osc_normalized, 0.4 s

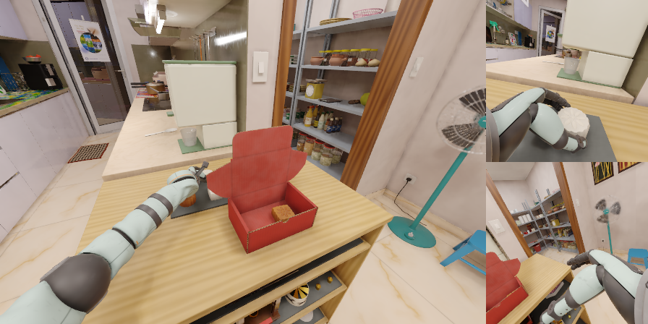R 294 -421 244, 61 64 -46, 71 -70 -3, 81, tips 13 -10 103, 18 89 104, 3 90 105. L 846 110 30, 61 -57 -56, -71 -71 -5, 54, tips 12 -6 105, 18 -72 106, 3 -71 105. Base. Camera 232 -6 434, 87 -5 -49, -5 -100 1

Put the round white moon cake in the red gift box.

[0.000, 0.000, 0.000, 0.000, 0.000, 0.000, -1.00, 0.000, 0.000, 0.000, 0.000, 0.000, 0.000, 0.000, 0.000, 0.000, -0.012, 0.001, 0.083, 0.008, 0.001, -0.007, 0.08, 0.003, -0.025, 0.000, 0.002, 0.018, 0.000, -0.001, 0.014, 0.003, 0.000, 0.000, 0.000]
